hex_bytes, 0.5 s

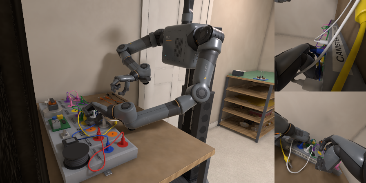R -108 271 876, -43 87 -24, -77 -49 -40, 9, tips 18 28 108, 26 65 108, 6 44 75, -13 40 67. L -236 354 709, -81 55 -22, 52 48 -71, 8, tips 13 -30 107, 26 -65 109, 6 -43 74, -13 -40 68. Base. Camera 408, 1 28 96, 100 -4 0

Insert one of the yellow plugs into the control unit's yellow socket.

800800800800800800E708008008008008008008008008008008008007BF7D07CC800800800DC78388097ED7FB8138068007FF8168028077E6800800800
